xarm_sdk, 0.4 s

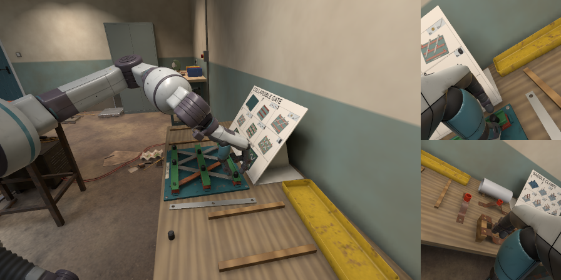R 629 -171 171, 0 0 -100, 100 0 0, 119, tips 21 -14 152, 30 130 154, 6 130 155. L 814 342 51, 7 2 -100, -94 -33 -7, 10, tips 21 -37 153, 23 -79 155, 8 -54 93. Camera 826 -196 424, -16 89 -43, 99 17 -2
right.set_servo_cartesian([629.1, -171.0, 171.4, -180.0, 0.0, 90.0])
right.set_gripper_position(850)
right.move_thumb(21.3, -13.6, 151.9)
right.move_index(29.9, 129.6, 153.6)
right.move_middle(5.7, 130.3, 154.5)
left.set_servo_cartesian([813.8, 341.7, 51.2, -175.8, -0.2, -70.9])
left.set_gripper_position(68)
left.move_thumb(21.1, -36.6, 153.0)
left.move_index(23.2, -79.0, 155.0)
left.move_middle(8.3, -54.1, 93.0)

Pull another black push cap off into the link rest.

right.set_servo_cartesian([629.0, -171.2, 171.4, -179.9, 0.0, 90.0])
left.set_servo_cartesian([813.9, 341.3, 47.9, -175.7, -0.2, -70.9])
left.set_gripper_position(14)
left.move_thumb(21.2, -42.4, 153.0)
left.move_index(23.6, -74.9, 155.2)
left.move_middle(8.1, -54.2, 93.0)
